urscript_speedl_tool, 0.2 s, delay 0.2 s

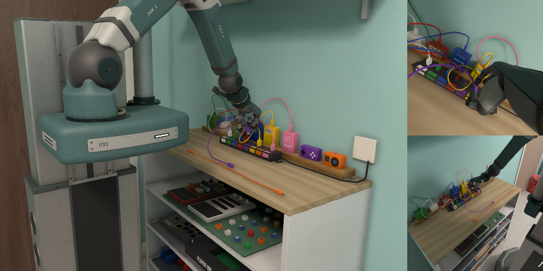R 158 288 1227, -8 97 23, 86 -5 51, 4, tips 19 33 107, 20 59 108, 7 45 63. Base. Camera 376, 0 24 97, 100 -1 0

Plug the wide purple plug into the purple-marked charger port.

speedl(in_tool([0.000, 0.000, 0.000, 0.00, 0.00, 0.00]), a=5)
rq_move(255)
set_thumb([0.000, 0.000, 0.000])
set_index([0.000, 0.000, 0.000])
set_middle([0.000, 0.000, 0.000])
set_base([0.000, 0.000, 0.00])
